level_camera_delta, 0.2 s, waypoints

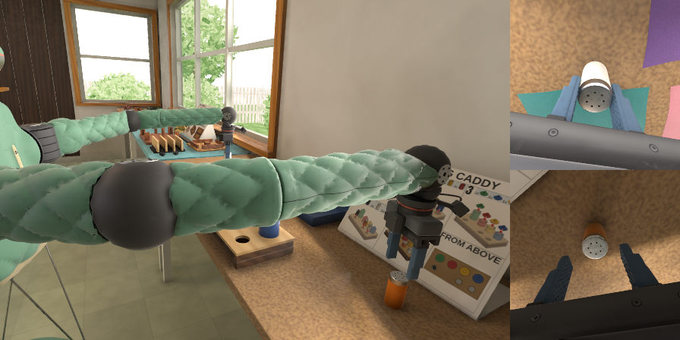R 327 348 529, 0 100 0, 13 0 -99, 62. L -127 373 1483, 0 100 0, 13 0 -99, 37. Base. Camera 1235, 1 29 96, 100 -5 0

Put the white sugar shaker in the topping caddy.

R500500500 L500470494500500500490
